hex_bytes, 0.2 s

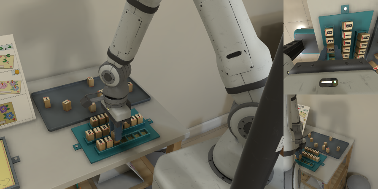R -53 613 674, 0 100 -1, -51 1 86, 23. Base. Camera 670, 3 57 82, 100 -5 0

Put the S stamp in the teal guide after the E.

8018028357FC7FF7DBDFE800800800
